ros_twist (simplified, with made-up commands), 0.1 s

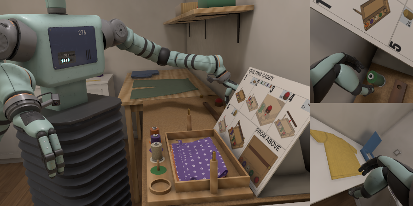R 401 -333 195, 25 -8 -97, 93 -26 26, 45, tips 13 10 105, 18 68 105, 3 68 105. L 496 466 93, 0 -1 -100, -98 -20 0, 46, tips 12 -10 104, 18 -68 106, 3 -68 105. Base. Camera 793 -541 424, -56 78 -29, 82 57 -7

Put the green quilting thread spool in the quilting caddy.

right_twist: {linear: {x: 0.000, y: 0.000, z: 0.000}, angular: {x: 0.00, y: 0.00, z: 0.00}}
right_gripper: {position: 0.045}
right_thumb: {thumb_x: 0.000, thumb_y: 0.000, thumb_z: 0.000}
right_index: {index_x: 0.000, index_y: 0.000, index_z: 0.000}
right_middle: {middle_x: 0.000, middle_y: 0.000, middle_z: 0.000}
left_twist: {linear: {x: 0.000, y: 0.000, z: 0.000}, angular: {x: 0.00, y: 0.00, z: 0.00}}
left_gripper: {position: 0.046}
left_thumb: {thumb_x: 0.000, thumb_y: 0.000, thumb_z: 0.000}
left_index: {index_x: 0.000, index_y: 0.000, index_z: 0.000}
left_middle: {middle_x: 0.000, middle_y: 0.000, middle_z: 0.000}
cmd_vel: {linear: {x: 0.000, y: 0.000}, angular: {z: 0.00}}
